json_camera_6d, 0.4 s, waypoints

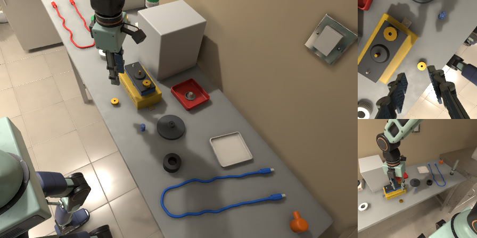R -191 -144 701, -12 55 83, -13 82 -56, 42. Base. Camera 675, 14 -55 -82
{"arm": {"position": [-0.191, -0.144, 0.701], "rotation": [0.984, 0.178, 0.026, -0.133, 0.815, -0.564], "gripper": 0.042}, "base": [0.000, 0.000, 0.000]}

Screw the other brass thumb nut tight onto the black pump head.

{"arm": {"position": [-0.219, -0.111, 0.741], "rotation": [0.699, -0.535, 0.474, 0.702, 0.638, -0.316], "gripper": 0.042}, "base": [0.000, 0.000, 0.000]}
